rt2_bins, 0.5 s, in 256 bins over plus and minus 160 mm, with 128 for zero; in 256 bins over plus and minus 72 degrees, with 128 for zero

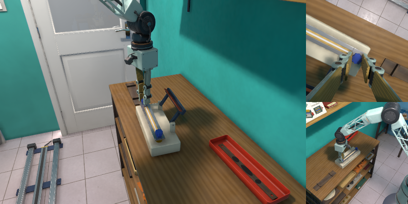R 761 264 109, 0 0 -100, -28 96 0, 27. Camera 540 -580 613, 25 82 -52, 95 -31 -2

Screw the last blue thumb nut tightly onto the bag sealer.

0 128 128 128 128 128 50 255
